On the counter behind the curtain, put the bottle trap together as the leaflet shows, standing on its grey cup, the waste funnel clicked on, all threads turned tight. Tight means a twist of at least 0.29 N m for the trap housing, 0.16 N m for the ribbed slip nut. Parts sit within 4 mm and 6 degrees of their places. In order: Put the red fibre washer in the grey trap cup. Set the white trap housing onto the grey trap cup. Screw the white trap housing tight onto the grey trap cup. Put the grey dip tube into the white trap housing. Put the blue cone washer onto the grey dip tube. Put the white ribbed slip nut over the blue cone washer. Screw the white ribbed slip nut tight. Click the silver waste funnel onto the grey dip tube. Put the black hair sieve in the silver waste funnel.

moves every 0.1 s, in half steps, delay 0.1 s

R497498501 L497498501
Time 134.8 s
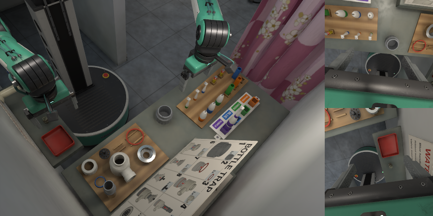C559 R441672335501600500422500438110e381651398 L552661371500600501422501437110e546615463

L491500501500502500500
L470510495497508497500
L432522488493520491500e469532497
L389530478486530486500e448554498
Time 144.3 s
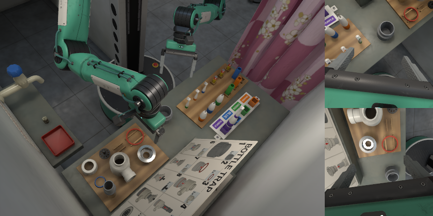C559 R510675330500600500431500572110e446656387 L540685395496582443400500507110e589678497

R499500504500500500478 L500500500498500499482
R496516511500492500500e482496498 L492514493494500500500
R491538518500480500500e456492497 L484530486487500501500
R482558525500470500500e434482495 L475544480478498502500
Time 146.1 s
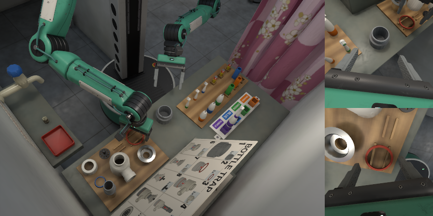C559 R503711340500600500408500539088e426656392 L534698388496569428400500506092e584681504

R501494503
hold
hold
hold
R499514504
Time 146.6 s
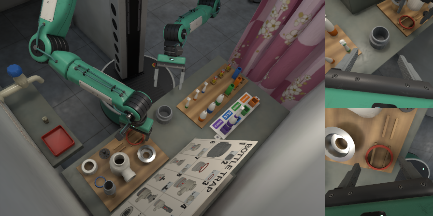C559 R503711340500600500408500539088e426656392 L534698388496569428400500506092e584681504

R499528504500498500500
R499532504
R499526502
R500516504
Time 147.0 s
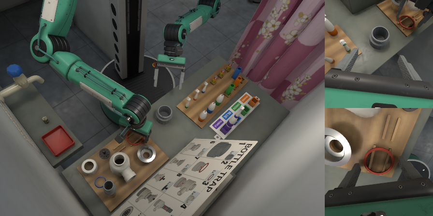C559 R502717340500600500408500538088e427657394 L534698388496569428400500506092e584681504

hold
hold
hold
R499498502500500500481
hold
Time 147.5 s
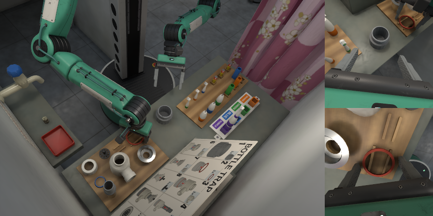C559 R502718340500600500407500538088e427657394 L534698388496569428400500506092e584681504

hold
hold
R503484503
R504462506
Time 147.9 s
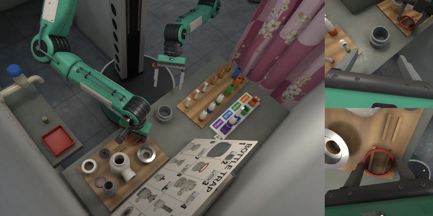C559 R502718340500600500407500538071e427657394 L534698388496569428400500506092e584681504

R516448514498506499500
R536446530498512499500
R557456547500520500500e536510496
R572472559499524502500
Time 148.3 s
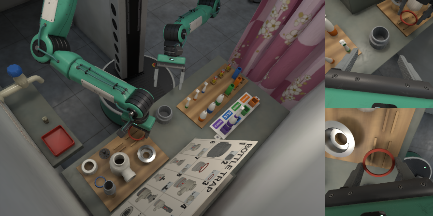C559 R507708344501600500410501544071e430658393 L534698388496569428400500506092e584681504

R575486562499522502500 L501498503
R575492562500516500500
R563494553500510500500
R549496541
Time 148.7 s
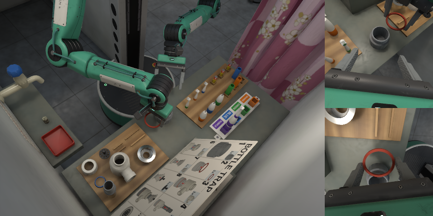C559 R523705356500600500417500556071e442663396 L534698388496569428400500506092e584681504

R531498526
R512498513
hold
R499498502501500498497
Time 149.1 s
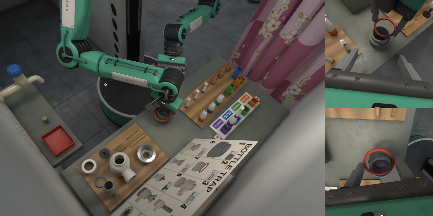C559 R529705361499600500418500557069e445664397 L534698388496569428400500506092e584681504

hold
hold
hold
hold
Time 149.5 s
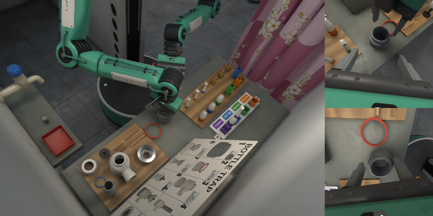C559 R529705361500600500418500557066e445664397 L534698388496569428400500506092e584681504

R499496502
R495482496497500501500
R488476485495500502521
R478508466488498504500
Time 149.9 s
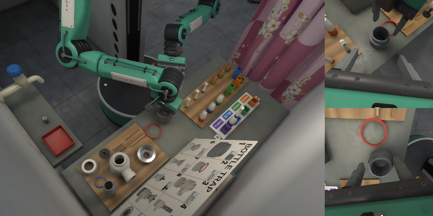C559 R528703360500600499418500557066e444663396 L534698388496569428400500506092e584681504

R467548451483496505500
R468556454485498505500
R476540466490498505500
R488520485493498502500
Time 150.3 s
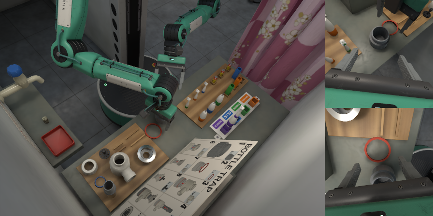C559 R522711351496599490417503555087e440663396 L534698388496569428400500506092e584681504

hold
hold
hold
R500514500505502504500
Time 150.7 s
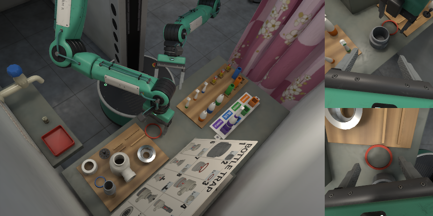C559 R521713349496599487416504555087e439663396 L534698388496569428400500506092e584681504

R499528497510502508500
R501532496
R501528498
R499516502500500500500
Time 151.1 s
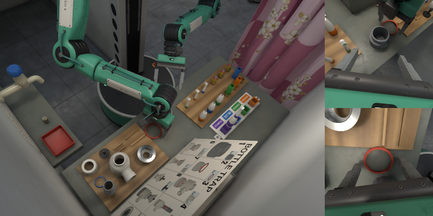C559 R521719348492599492417498555087e443663396 L534698388496569428400500506092e584681504

R499504502
hold
hold
R499498502500500500481
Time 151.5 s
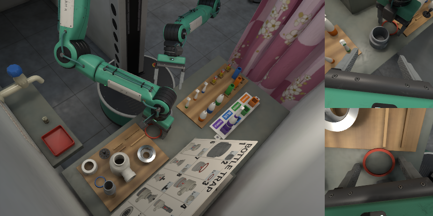C559 R521721348492599492417498555087e443664396 L534698388496569428400500506092e584681504

hold
hold
hold
R501494503
R501472503
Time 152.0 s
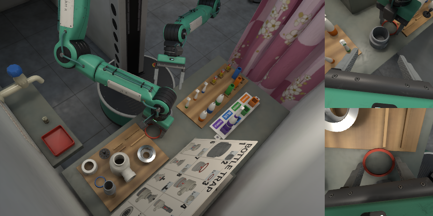C559 R521721348492599492417498555070e443664396 L534698388496569428400500506092e584681504

R501446503e495486483
R499420502
R504410506501500498500
R518444532509502493500
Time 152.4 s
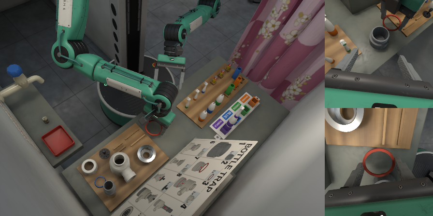C559 R521708348493599492417498555070e442661393 L534698388496569428400500506092e584681504

R534488557515504488500
R535508562512502490500
R527508548
R514504526
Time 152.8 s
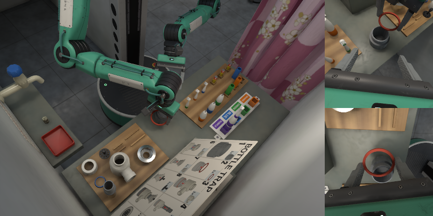C559 R527705358500600500417500556070e444664397 L534698388496569428400500506092e584681504

hold
hold
R501498503
hold
hold
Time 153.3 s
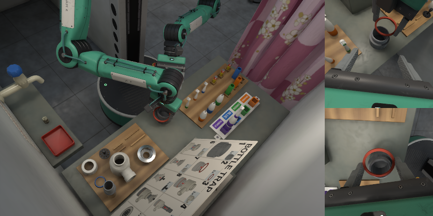C559 R528705360500600500417500556070e445665397 L534698388496569428400500506092e584681504

hold
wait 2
R513502522
R522508538
R518514532
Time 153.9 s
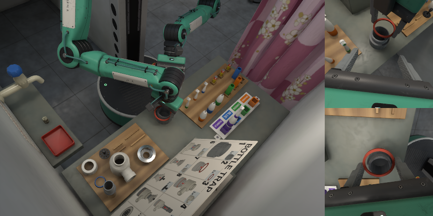C559 R531706364500600500417500556070e446666399 L534698388496569428400500506092e584681504

R508518514
R503522503e500500500
R501524503
R499516502
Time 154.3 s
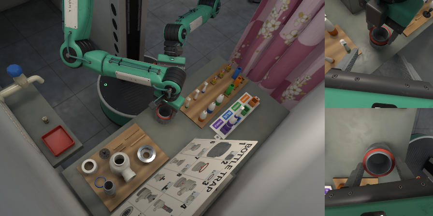C559 R532711366500600500417500556070e447667400 L534698388496569428400500506092e584681504

R501508503498500499514
hold
hold
R499498502
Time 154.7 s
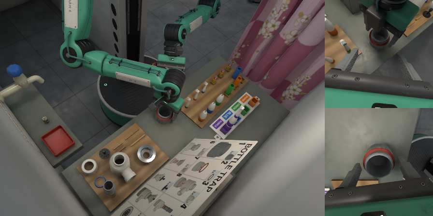C559 R532712366500600500417500556084e446667400 L534698388496569428400500506092e584681504

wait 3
R496474499
R489454490500500500480
R473454462
R455466438
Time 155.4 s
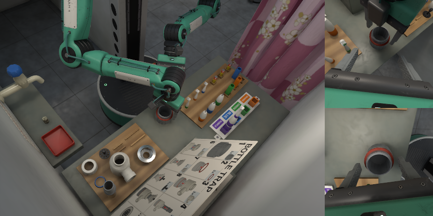C559 R530707364500600500417500556065e445665398 L534698388496569428400500506092e584681504

R443472423
R441476423
R442478421
R441478423500502500500e471466468
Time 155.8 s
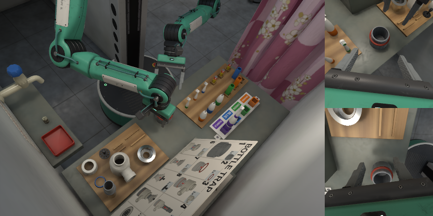C559 R518701347500600500417500556064e438659392 L534698388496569428400500506092e584681504

R440478425
R442476421500500500500
R443476423
R443476423
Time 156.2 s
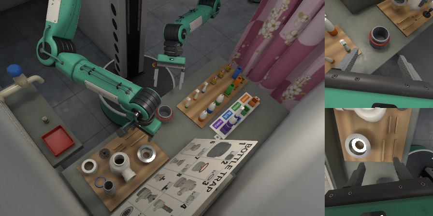C559 R505697330500600500418500557064e432652386 L534698388496569428400500506092e584681504

R443476423
R447478429
R457482444
R472486462
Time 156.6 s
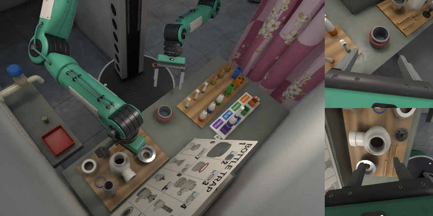C559 R493692314501600500418500557064e430646382 L534698388496569428400500506092e584681504

R485492482
hold
hold
hold
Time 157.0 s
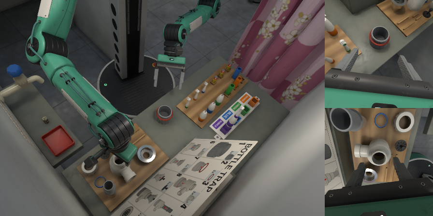C559 R490691310500600500418500557064e430645381 L534698388496569428400500506092e584681504

R499518502
R499538502
R501544503
R501536503
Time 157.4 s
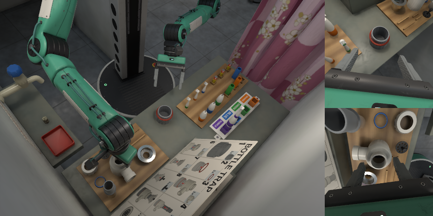C559 R490698310500600500418500557064e431647382 L534698388496569428400500506092e584681504

R500520504
hold
hold
hold
R501498503500500500470
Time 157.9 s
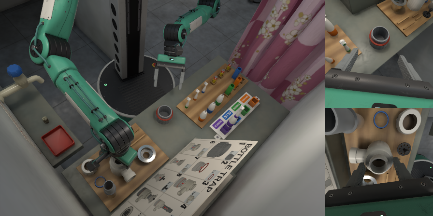C559 R490701310500600500418500557064e432648382 L534698388496569428400500506092e584681504

hold
hold
hold
R501492503 L499500502498500499500
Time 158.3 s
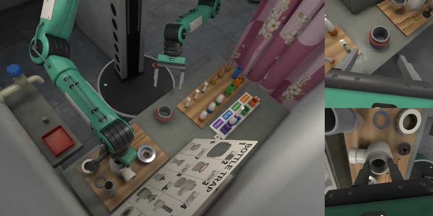C559 R490701310500600500418500557040e432648382 L534698388496569428400500506092e584681504

R500470504500500500493 L499506497492496499500
R505446508500500500504 L497512490484490498500
R519430528e495486490 L495520485475486497500
R536430552e498492495 L494526483472484496500
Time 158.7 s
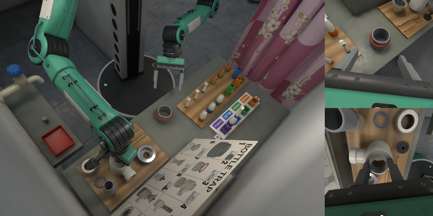C559 R491694311500600500418500557040e430646381 L533700386500563422400502501092e579682508

R552452573 L494526481467482496500
R561480584 L494526481467482496500
R565496588 L494526483468482495500
R564498586 L494526483468482495500e430504510
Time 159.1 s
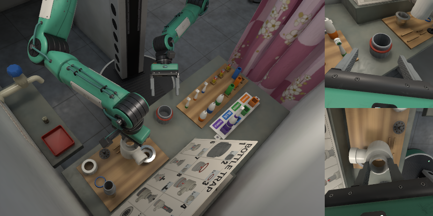C559 R503686326500600500418500557040e432650384 L532706381512544411401503488092e565684514

R564498587e521516508 L495524483467482496500e439500497
R564500587e516502497 L497520486469482497500e457498484
R564500587500500500500e517492489 L499514487470484495500e475496469
R562500585e520490486 L500510483472486496500
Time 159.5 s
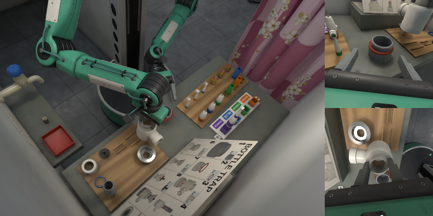C559 R516686345500600500418500557040e436651384 L530712378525522406403502475092e556684511

R550498567e518488485 L504516467480490497500
R536498547e515496493 L507524453490494498500
R518498526 L510520450
L511512459e509488446
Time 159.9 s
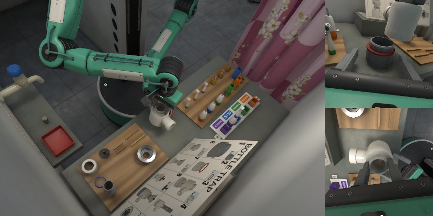C559 R526687357500600500418500557040e439650383 L531716369532509406405500468092e555682498

L507504475e517490459
L506500489e513494475
hold
hold
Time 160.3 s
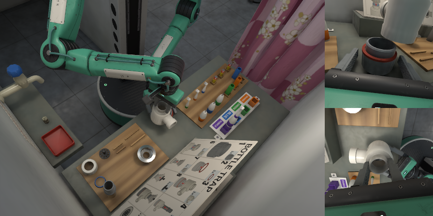C559 R526687357500600501418500557040e439650383 L533717364532509406405500468092e557680493

hold
L499498502498500499472
hold
hold
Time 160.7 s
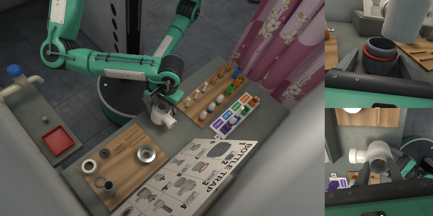C559 R526687357500600501418500557040e439650383 L533717364532509406405500468071e557680492

hold
hold
hold
R510498519498500499500 L501498503500500500504
R522500534
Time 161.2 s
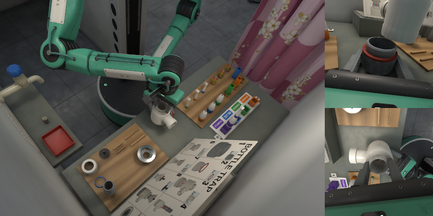C559 R527687358500600500418500557040e440651383 L533717364532509406405500468071e557680492

R529504543
R528506540e520502499
R516512527e508492490
R507514511e500488489
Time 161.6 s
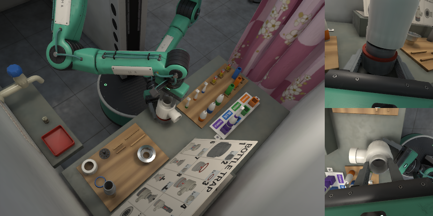C559 R532689366500600500418500557040e443652383 L533717364532509406405500468071e557681492

R500510504500500500500
R499504502
R499502502
R501502503
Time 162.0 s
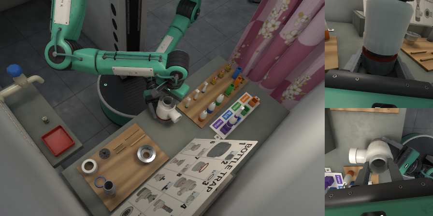C559 R532691366500600500418500557040e442651383 L533717364532509406405500468071e557680492

hold
hold
R501498503500516500500
R501498503500534500500
R501498503498552499500
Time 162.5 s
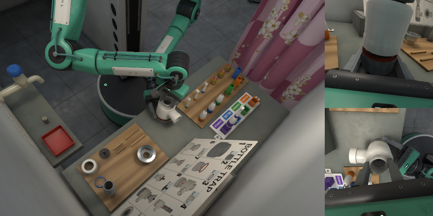C559 R532691366500600500422500563040e443652384 L533717364532509406405500468071e557680493

R500498504498566499500
R502498505498574499500e513524522
R503498503498574499500
R501498503500560500500
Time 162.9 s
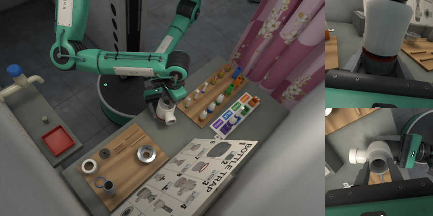C559 R532691366499600500461500592040e446658389 L533717364532508406405500468071e557680492

R501500503501538498512
R501498503500500500500
R501498503500462500500
R500498500500426500500
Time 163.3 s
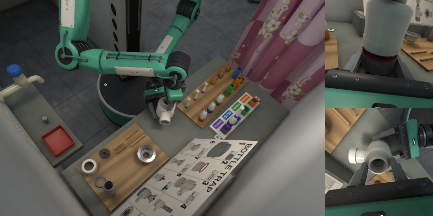C559 R532691366499600500476500597052e446658389 L533717364532509406405500468071e557680492

R499498502500400500500e482460461
R499496502500392500500
R499496502502392501500
R501498503502390501500
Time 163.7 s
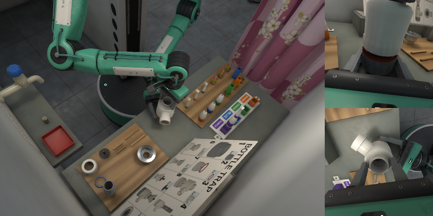C559 R532691366500600499424500565052e443652384 L533717364532509406405500468071e557680493

R501498503502390501500
R501498503502390501500
R499498502502392501500e493462472
R499498502500390500500
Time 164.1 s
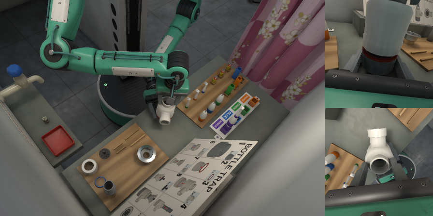C559 R532691366500600500402500480052e441643376 L533717364532509406405501468071e557681493

R499498502500390500500
R501498503502390501500
R501496503501390503500
R501496503501390503500
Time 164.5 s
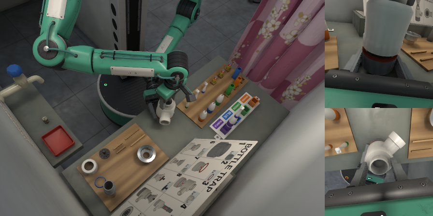C559 R532691366500600500448500415052e440636372 L533717364532509406405500468071e557681493

R501498503500390500500
R499498502502392501500
R499498502502390501500e502468484
R501498503500390500500
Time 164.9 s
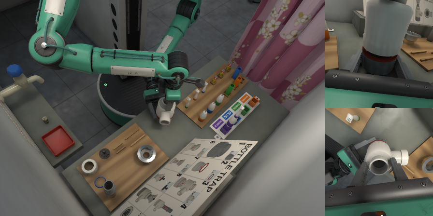C559 R532691366500600500526500403052e440630369 L533717364532509406405500468071e557680493

R501498503500390500500
R499498502501390503500
R499496502501390503500
R501498503500392500500
